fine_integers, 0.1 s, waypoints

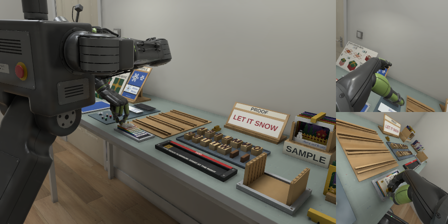R 333 -28 868, 1 -5 -100, 25 -97 5, 5, tips 15 37 124, 24 61 125, 7 54 125, -10 42 56, -22 42 51. L 495 152 1174, 50 -69 -51, -86 -43 -26, 96, tips 15 12 123, 21 -106 124, 4 -106 125, -13 -107 122, -28 -104 102. Base. Camera -461 -714 1229, 83 48 -30, 51 -86 4
33338,-2835,86796,30687,3981,38,520,1505,3730,12399,2396,6065,12529,661,5435,12520,-1003,4243,5601,-2163,4156,5113,49498,15198,117407,20208,-14604,13453,9600,1503,1197,12309,2111,-10564,12425,399,-10617,12530,-1256,-10692,12154,-2815,-10436,10223,0,0,0

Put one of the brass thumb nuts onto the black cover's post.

33297,-2815,86641,30855,3980,24,0,1693,4645,12143,2216,5186,12273,663,5309,12470,-1051,4230,5568,-2094,4075,5182,49449,15191,117449,20199,-14622,13479,9600,1502,1195,12310,2112,-10562,12425,399,-10616,12531,-1257,-10692,12153,-2816,-10435,10223,77,23,0
